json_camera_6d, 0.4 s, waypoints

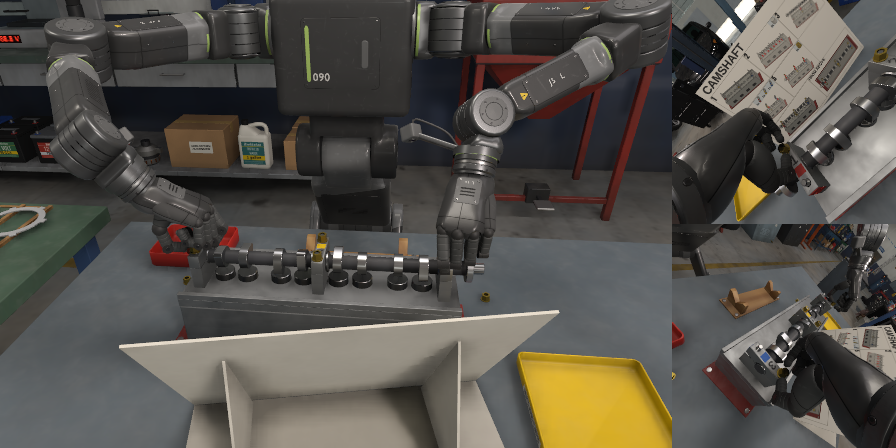R -222 46 765, 3 87 50, 98 -11 14, 9, tips 18 30 107, 17 64 108, 6 43 74, -10 41 66, -21 39 60. L 168 62 722, 2 86 51, 34 -49 80, 9, tips 17 -30 107, 18 -65 108, 6 -44 74, -10 -40 66, -22 -39 59. Base. Camera 582, -2 -86 -50
{"right": {"position": [-0.222, 0.046, 0.765], "rotation": [-0.179, -0.484, 0.857, 0.983, -0.111, 0.143], "gripper": 0.009, "thumb": [0.018, 0.030, 0.107], "index": [0.017, 0.064, 0.108], "middle": [0.006, 0.043, 0.074], "ring": [-0.010, 0.041, 0.066], "little": [-0.021, 0.039, 0.060]}, "left": {"position": [0.168, 0.062, 0.722], "rotation": [-0.940, -0.155, 0.304, 0.341, -0.488, 0.804], "gripper": 0.009, "thumb": [0.017, -0.030, 0.107], "index": [0.018, -0.065, 0.108], "middle": [0.006, -0.044, 0.074], "ring": [-0.010, -0.040, 0.066], "little": [-0.022, -0.039, 0.059]}, "base": [0.000, 0.000, 0.000]}

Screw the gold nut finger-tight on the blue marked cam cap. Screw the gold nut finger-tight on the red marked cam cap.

{"right": {"position": [-0.221, 0.045, 0.768], "rotation": [-0.885, -0.215, 0.413, 0.465, -0.453, 0.761], "gripper": 0.010, "thumb": [0.018, 0.029, 0.107], "index": [0.017, 0.064, 0.108], "middle": [0.007, 0.043, 0.074], "ring": [-0.010, 0.041, 0.065], "little": [-0.021, 0.039, 0.059]}, "left": {"position": [0.168, 0.061, 0.722], "rotation": [-0.845, 0.285, -0.452, -0.534, -0.416, 0.736], "gripper": 0.010, "thumb": [0.017, -0.030, 0.107], "index": [0.018, -0.065, 0.108], "middle": [0.006, -0.043, 0.073], "ring": [-0.010, -0.040, 0.066], "little": [-0.021, -0.040, 0.059]}, "base": [0.000, 0.000, 0.000]}
